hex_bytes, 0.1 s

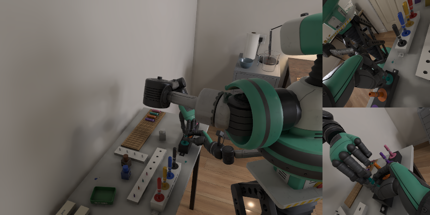R 121 766 935, -95 21 22, 23 -1 97, 6, tips 16 36 124, 24 57 126, 8 58 125, -10 43 56, -22 42 51. L 120 728 940, 1 100 -1, -51 1 86, 0, tips 27 -48 120, 24 -60 126, 5 -47 119, -10 -41 61, -21 -40 56. Base. Camera 840, 0 54 84, 100 0 0

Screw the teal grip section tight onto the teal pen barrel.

800800800800800800FFF800800800800800800800800800800800800800800800800800800800800800BAE7DE8268058008008008037D080D800800800800800800800800800
